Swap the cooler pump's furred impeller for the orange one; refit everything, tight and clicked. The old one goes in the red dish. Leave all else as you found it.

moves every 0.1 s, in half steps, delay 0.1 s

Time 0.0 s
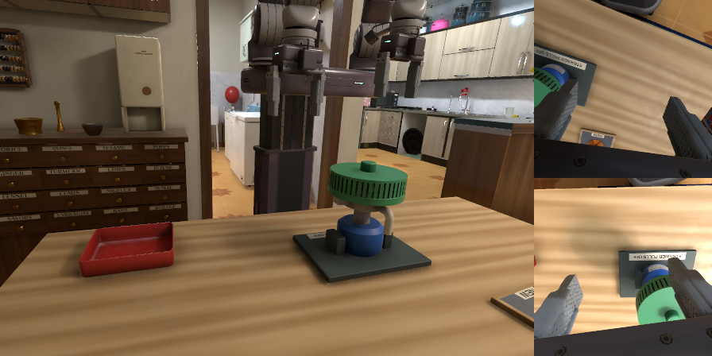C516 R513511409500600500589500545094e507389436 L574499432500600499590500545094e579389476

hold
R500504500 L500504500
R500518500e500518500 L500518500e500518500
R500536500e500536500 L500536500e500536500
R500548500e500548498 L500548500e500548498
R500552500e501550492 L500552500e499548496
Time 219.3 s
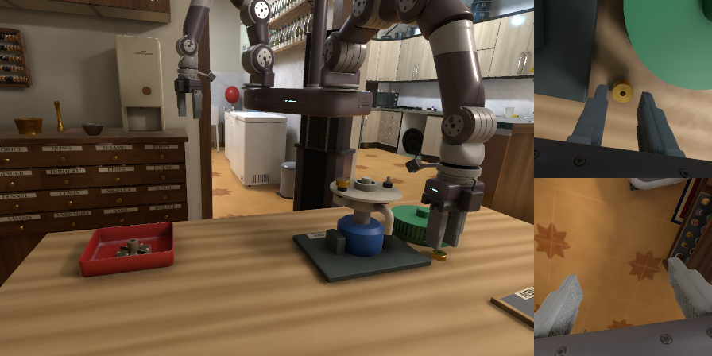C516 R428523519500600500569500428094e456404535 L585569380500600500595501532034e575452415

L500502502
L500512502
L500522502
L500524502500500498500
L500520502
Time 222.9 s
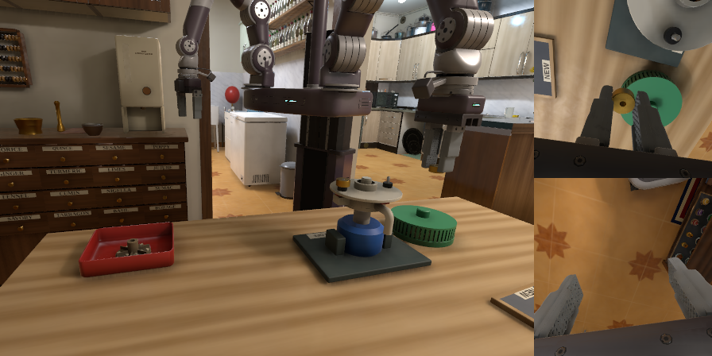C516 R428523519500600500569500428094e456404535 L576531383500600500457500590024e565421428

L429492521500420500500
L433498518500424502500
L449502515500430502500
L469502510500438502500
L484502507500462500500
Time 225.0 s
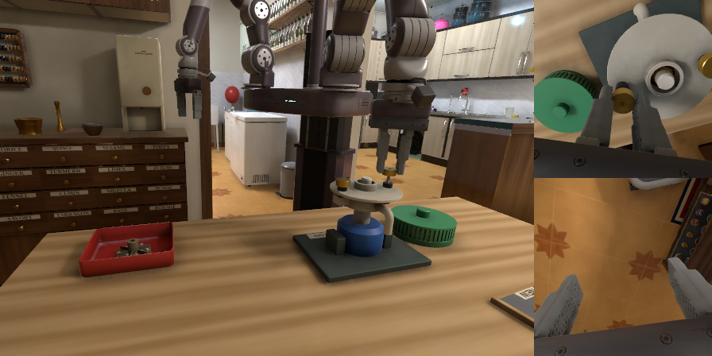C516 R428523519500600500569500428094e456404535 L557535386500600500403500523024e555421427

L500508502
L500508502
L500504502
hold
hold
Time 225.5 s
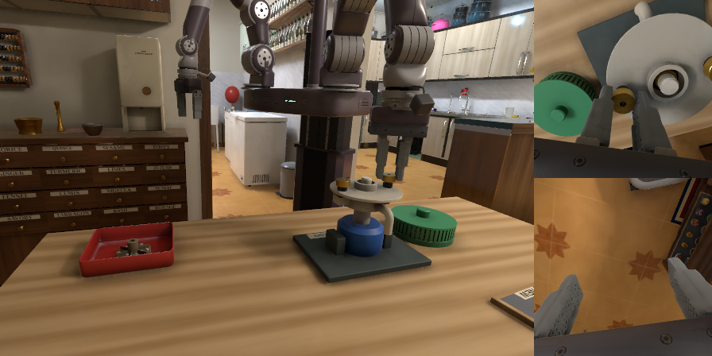C516 R428523519500600500569500428094e456404535 L557537386500600500403500523024e555423426

L500498502
hold
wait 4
L500498502498546500500
L500498502498592500500
L500498502498612500500
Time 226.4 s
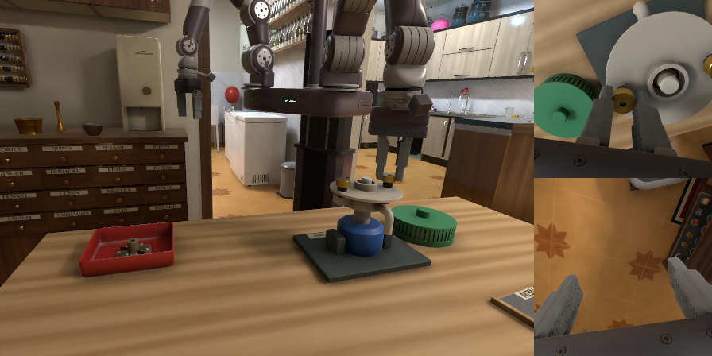C516 R428523519500600500569500428094e456404535 L557538386500600500406500534024e555423426

L500498502500612500500
L500498500500612500500
L500498500498612500500
L500498500498614500500
L500498500500614500500
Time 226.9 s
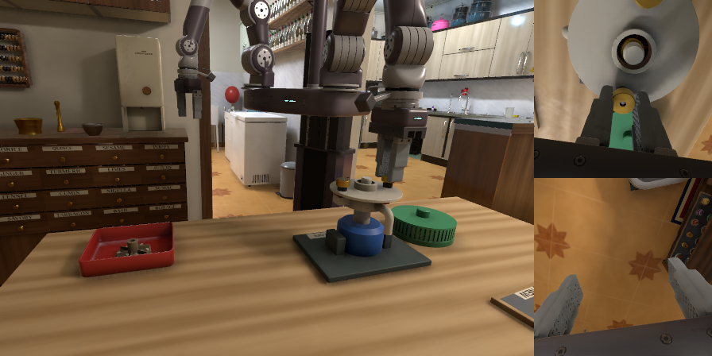C516 R428523519500600500569500428094e456404535 L557538386500600500479500598024e555423426

L500498500500612500500
L500498500500612500500
L500498500500614500500
L500498500500614500500
L500498500500614500500
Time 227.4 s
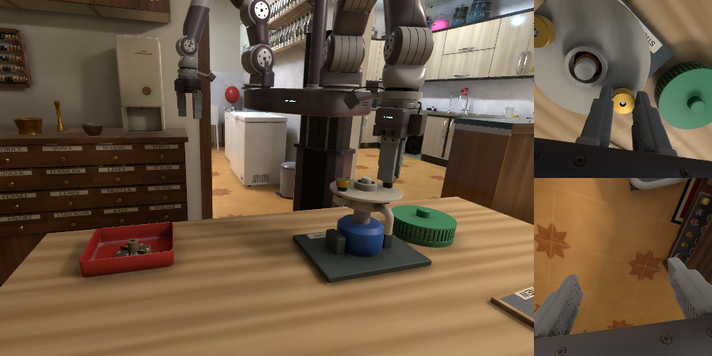C516 R428522519500600500569500428094e456404535 L557538386500600500573500569024e555423426

L500498498500612500500
L500498498500612500500
L500498498498612500500
L500498498498614500500
L498498498500614500500
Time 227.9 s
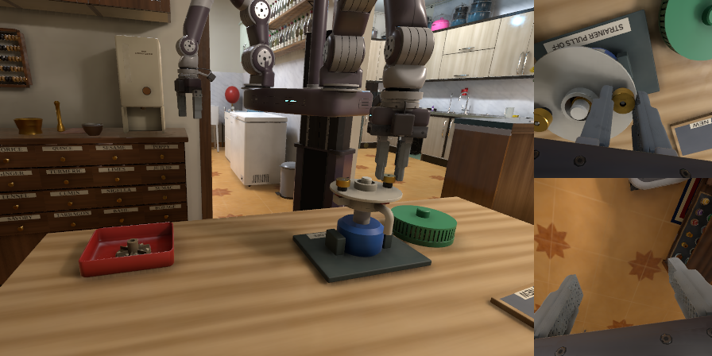C516 R428522519500600500569500428094e456404535 L557538386500600500597500474024e555423426

L498498498500612500500
L498498498498614500500
L498498500498614502500
L498498500500614502500
L498498500500612500500
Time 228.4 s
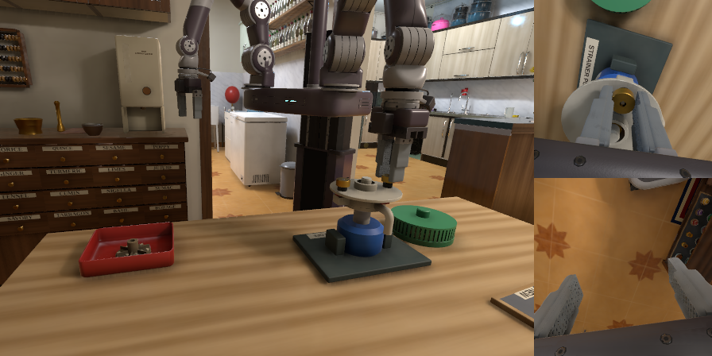C516 R428522519500600500569500428094e456404535 L557538386500600500528500404024e555423426

L498498500498612500500
L498498500498612500500
L498498500500614500500
L498498500498614500500
L498498500498606500500
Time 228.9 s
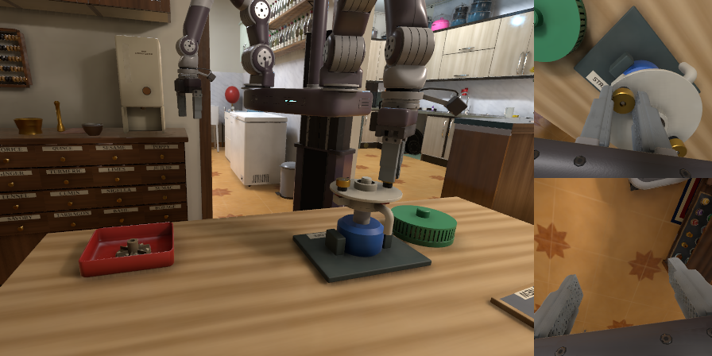C516 R428522519500600500569500428094e456404535 L557538386500600500433500426024e555423426

L498498500500568500500
hold
hold
hold
L498498502500494500510
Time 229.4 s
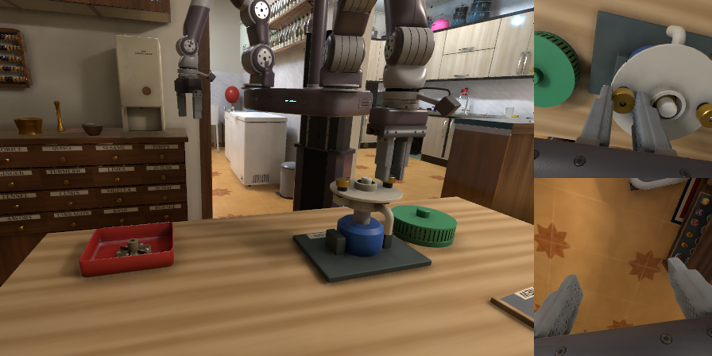C516 R428522519500600500569500428094e456404535 L557538386500600500405500469024e555423426

L498498502500482500509
L498498502500444500500
L500498502500408500500
L502498502500390500500
L502498502500386500500
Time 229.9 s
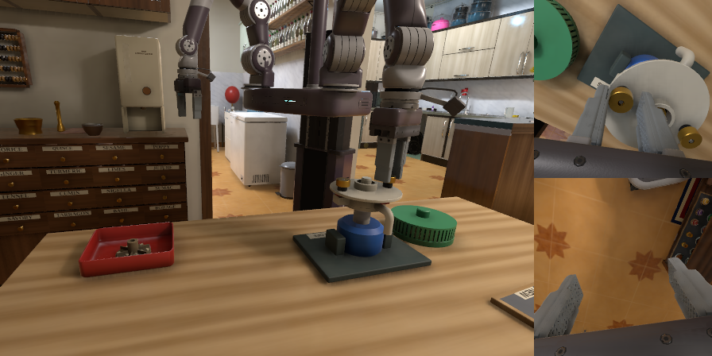C516 R428523519500600500569500427094e456404535 L557538386500600500430500429033e555423426

L500498502500384500500
L500496502500386500500
L500496504500386500500
L500498504500386500500
L500498502500386500500
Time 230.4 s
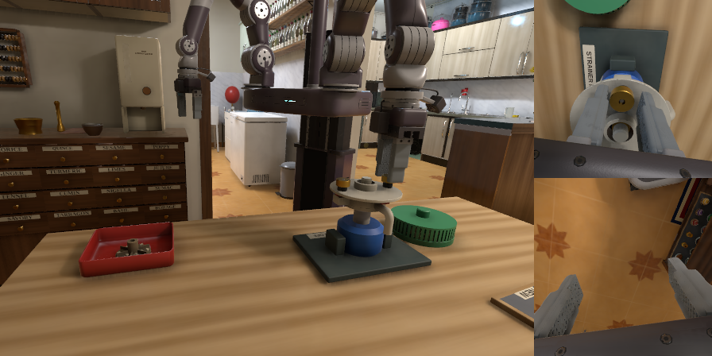C516 R428523519500600500569500428094e456404535 L557538386500600500525500403033e555423426

L500498502500384500500
L502498502500386500500
L500498502500386500500
L500498502500386500500
L500498502500384500500
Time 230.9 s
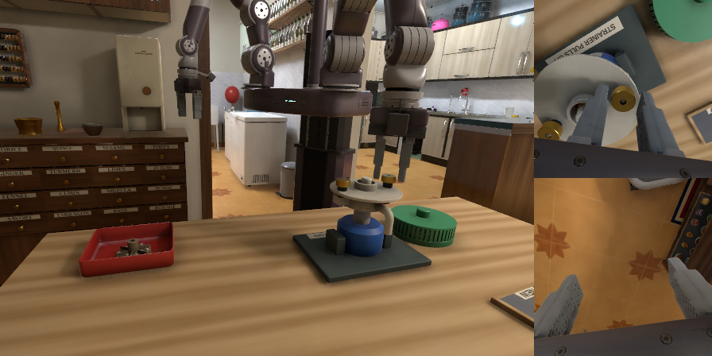C516 R428523519500600500569500428094e456404535 L557538386500600500596500473033e555423426

L500498504500386500500
L500498502500386500500
L500498502500386500500
L502498502500386500500
L502496502500386500500
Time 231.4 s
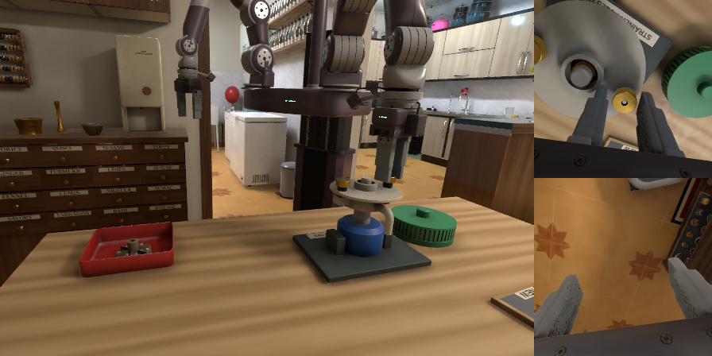C516 R428523519500600500569500428094e456404535 L557538386500600500573500569033e555423426

L500496502500386500500
L500498504498386500500
L500498504498394500467
L500498502500436500500
L500498502500490500500
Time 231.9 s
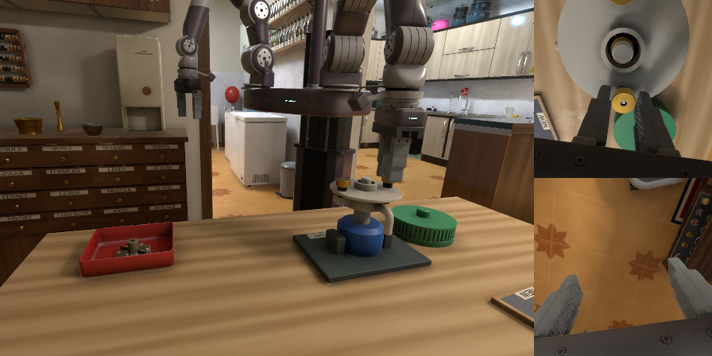C516 R428523519500600500569500428094e456404535 L557538386500600500484500599024e555423426

L500498500500550500500
L500498500500592500500
L500498500500612500500
L500498500500616500500
L500498500500616500500
